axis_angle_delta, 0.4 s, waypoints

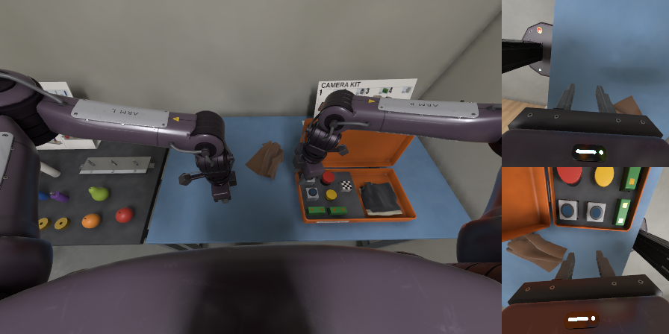R 422 -190 163, -1 7 -100, -99 -13 0, 41. L 367 71 163, 0 0 -100, 99 12 0, 41. Base. Head -3 58. Camera 125 -5 723, 52 -2 -85, -5 -100 0

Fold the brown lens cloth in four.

right position: 0.0 0.0 0.0
left position: 7.9 -2.8 -2.9; rotation: -0.08 0.03 -1.00 18.2; gripper: 3.8
base: 0.0 0.0 0.0
head: 0.0 -0.1
